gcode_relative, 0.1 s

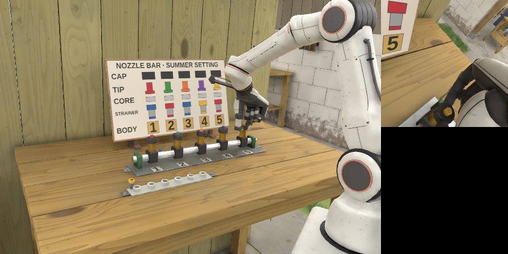R 518 -383 87, 0 -2 -100, -10 -99 2, 15, tips 23 40 154, 25 90 156, 9 64 89, -14 60 80, -31 59 72. Base. Camera 77 825 467, 48 -83 -29, -86 -51 5

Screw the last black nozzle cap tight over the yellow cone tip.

G91 G1 X0.0 Y0.9 Z0.0 A0.1 B-0.1 C-9.5 S0.4
